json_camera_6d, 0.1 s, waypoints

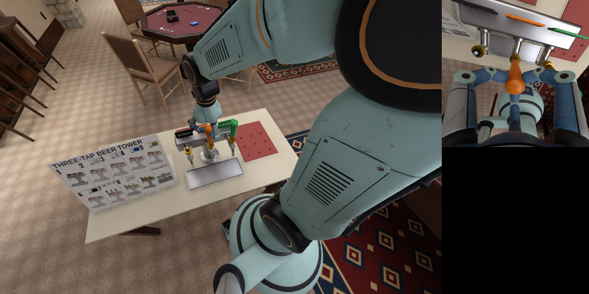R -44 -59 564, 0 52 85, 100 -1 1, 26, tips 0 -21 132, 18 10 132, -19 9 132. Base. Camera 788, 0 -53 -85
{"arm": {"position": [-0.044, -0.059, 0.564], "rotation": [-0.010, -0.852, 0.523, 1.000, -0.008, 0.006], "gripper": 0.026, "thumb": [0.000, -0.021, 0.132], "index": [0.018, 0.010, 0.132], "middle": [-0.019, 0.009, 0.132]}, "base": [0.000, 0.000, 0.000]}

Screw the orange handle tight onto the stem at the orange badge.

{"arm": {"position": [-0.044, -0.060, 0.564], "rotation": [0.267, -0.819, 0.507, 0.964, 0.228, -0.140], "gripper": 0.011, "thumb": [0.000, -0.018, 0.131], "index": [0.013, 0.008, 0.130], "middle": [-0.014, 0.006, 0.129]}, "base": [0.000, 0.000, 0.000]}
